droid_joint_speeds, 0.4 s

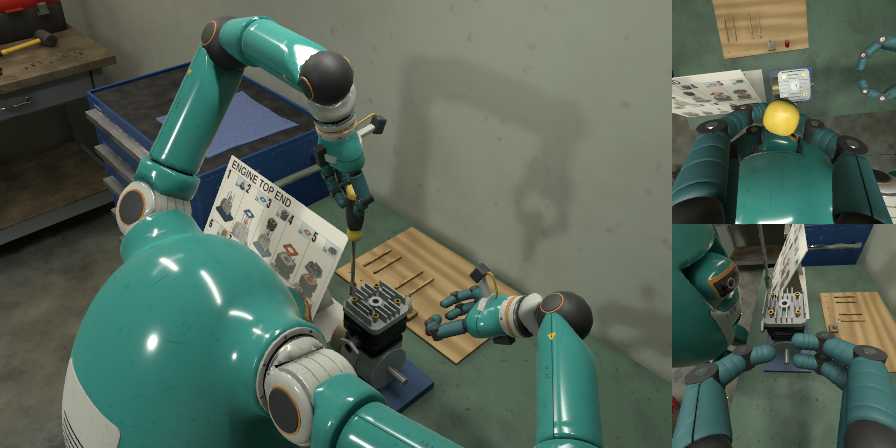R joints 3 98 26 122 -28 68 -156, 319 -217 287, -7 83 -56, 100 7 -1, 16, tips 0 -17 129, 12 16 130, -12 16 131. L joints 157 40 -74 100 -49 96 -1, 272 -50 446, 22 0 -97, -15 -99 -4, 19, tips 0 19 145, 12 -23 147, -12 -12 143. Torso joints 446. Base. Camera -285 -659 1017, 52 61 -60, 76 -65 0

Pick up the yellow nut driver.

[0.00, 0.00, 0.00, 0.00, 0.00, 0.00, 0.00, 0.88, 0.000, 0.000, 0.000, 0.000, 0.000, 0.000, 0.000, 0.000, 0.000, -0.03, -0.01, -0.02, 0.05, -0.04, -0.04, 0.02, 0.96, 0.000, 0.000, 0.000, 0.000, 0.000, 0.000, 0.000, 0.000, 0.000, 0.000, 0.000, 0.000, 0.000]
